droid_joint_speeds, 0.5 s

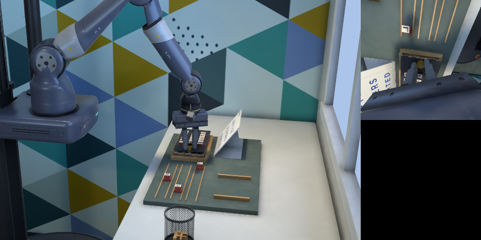R joints -10 57 89 0 34 74, 504 78 65, 0 0 -100, -90 -43 0, 21. Torso joints 531. Base. Camera 736 -1555 785, -15 92 -36, 99 17 2

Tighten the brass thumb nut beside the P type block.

[0.00, 0.00, 0.00, 0.00, 0.00, 0.16, 0.91, 0.000, 0.000, 0.000, 0.000]
